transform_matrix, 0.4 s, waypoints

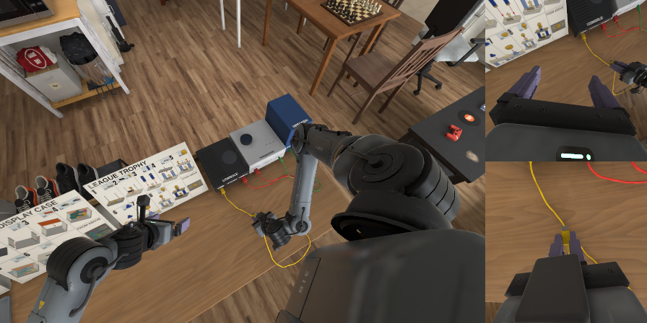R 215 -226 82, 45 -20 -87, -42 -91 -1, 16. L 443 -33 337, 11 -42 -90, -92 -39 7, 94. Base. Camera 191 -54 980, 22 -39 -90, -87 -50 0
right matrix: 0.784 -0.423 0.454 0.215 -0.371 -0.906 -0.205 -0.226 0.498 -0.008 -0.867 0.082; gripper: 0.016
left matrix: 0.377 -0.920 0.107 0.443 -0.823 -0.386 -0.418 -0.033 0.425 0.070 -0.902 0.337; gripper: 0.094
base: 0.000 0.000 0.000

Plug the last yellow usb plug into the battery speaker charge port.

right matrix: 0.773 -0.452 0.446 0.151 -0.392 -0.892 -0.225 -0.354 0.500 0.000 -0.866 0.122; gripper: 0.000
left matrix: 0.378 -0.920 0.106 0.443 -0.823 -0.386 -0.417 -0.033 0.425 0.070 -0.903 0.337
